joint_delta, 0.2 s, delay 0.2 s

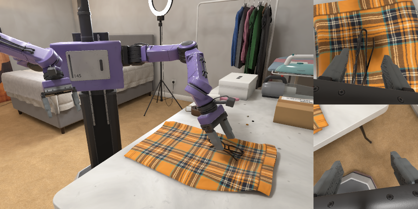R joints 131 41 57 134 65 61 52, 429 -64 170, 43 23 -87, 46 -89 -1, 92. L joints 103 60 60 80 47 78 36, 612 500 76, 29 41 -87, 52 -83 -22, 64. Torso joints 652. Camera 1180 163 444, -93 16 -34, 18 98 -2

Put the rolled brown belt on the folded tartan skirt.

R500501500501500500500500 L510501499505499511495500
